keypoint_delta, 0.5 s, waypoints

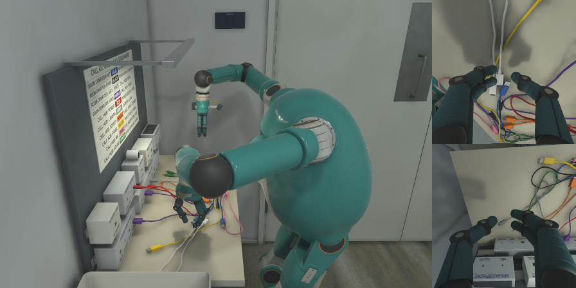R -66 500 1371, -4 100 0, -1 0 -100, 23, tips 0 -20 146, 12 19 146, -12 19 147. L -90 641 909, 1 100 3, -92 0 39, 23, tips 0 21 146, 12 -20 146, -12 -19 146. Base. Camera 682, 0 38 93, 100 1 0

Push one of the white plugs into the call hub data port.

R500500500499500496500500505t500500500i500500500m500500500 L485524494496501502503501497t500500500i500500500m500500500
